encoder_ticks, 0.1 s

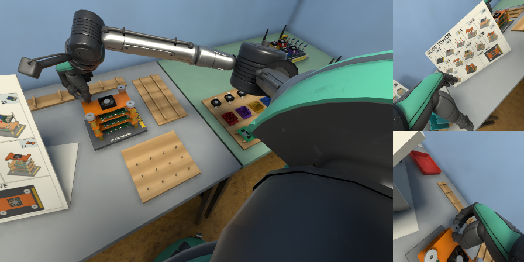R joints 71 46 -65 103 47 -71 45, 580 -144 120, 2 0 -100, 99 15 2, 14, tips 14 32 124, 24 61 125, 7 61 124, -10 42 56, -22 41 51. L joints 59 116 -50 126 115 -48 -17, 383 371 213, 0 0 -100, -88 48 0, 96, tips 15 12 123, 21 -106 124, 4 -106 125, -13 -107 122, -28 -104 102. Torso joints 238. Base. Head -46 46. Camera 111 -58 484, 39 -50 -78, -71 -70 9
2857,2573,1311,3223,2582,1237,2562,14,14,32,124,24,61,125,7,61,124,-10,42,56,-22,41,51,2717,3366,1474,3487,3361,1502,1850,96,15,12,123,21,-106,124,4,-106,125,-13,-107,122,-28,-104,102,238,0,0,2048,1527,2572

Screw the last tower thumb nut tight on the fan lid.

2858,2574,1312,3219,2595,1246,2540,0,17,39,122,23,57,124,6,60,124,-10,43,56,-22,42,51,2717,3365,1474,3486,3361,1502,1850,96,15,12,123,21,-106,124,4,-106,125,-13,-107,122,-28,-104,102,238,0,0,2048,1527,2572
